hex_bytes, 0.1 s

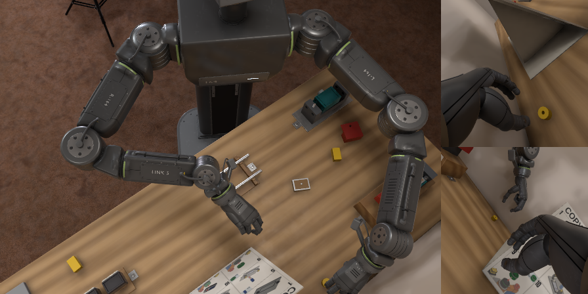R 80 1032 212, 18 94 -31, 74 -33 -58, 22, tips 13 22 105, 20 56 106, 5 57 105, -8 33 55, -18 33 50. L 301 1058 76, 0 99 -11, 76 7 65, 37, tips 13 -15 105, 20 -64 106, 6 -64 106, -8 -34 55, -18 -32 50. Base. Camera 1955, 0 92 39, 100 0 0

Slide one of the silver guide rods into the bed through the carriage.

800800800800800800BB58008008008008008008008008008008008008008008008018008937E683E803891800800800800800800800800800800800800800800800800800800
